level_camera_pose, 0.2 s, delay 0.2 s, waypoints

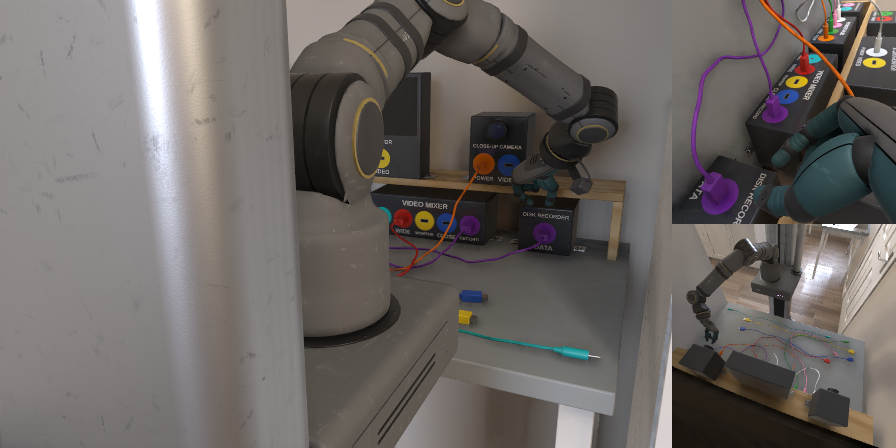R 341 242 946, 42 76 50, -82 7 57, 10, tips 12 23 104, 13 55 105, 5 36 61. Base. Camera 363, -1 28 96, 100 3 0
R585560487542576550418507557010t500500500i500500500m500500500 B500500500

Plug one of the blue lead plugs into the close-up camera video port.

R582545482551575542431507572011i499501501m500500501
